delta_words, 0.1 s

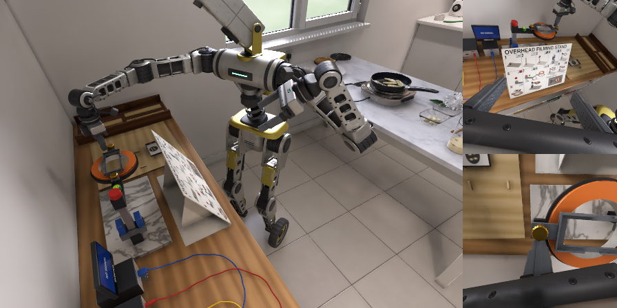R -536 586 786, -1 100 -1, 66 0 -75, 0. L 72 404 665, -80 59 10, 7 -8 99, 110. Base. Camera 849, -3 64 77, 100 5 0

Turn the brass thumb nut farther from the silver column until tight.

R right 3 down 1 away 2 cw 27 L away 1 B500500500
